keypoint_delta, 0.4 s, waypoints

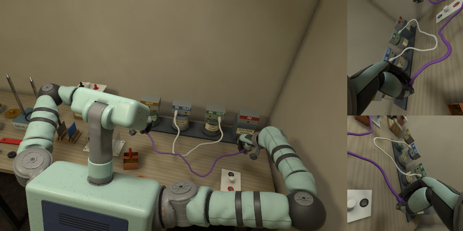R 343 700 669, 13 98 13, -50 -5 86, 9, tips 12 26 105, 21 47 106, 5 49 106. L -81 702 760, -7 98 17, -81 5 -59, 10, tips 12 -26 105, 20 -48 105, 5 -50 105. Base. Camera 850, 4 62 78, 100 -7 0

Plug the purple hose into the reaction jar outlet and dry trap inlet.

R492459505492499510500500493t502513496i498494498m500492497 L496458503511499506496500492t501490497i499504498m500506498 B500500500
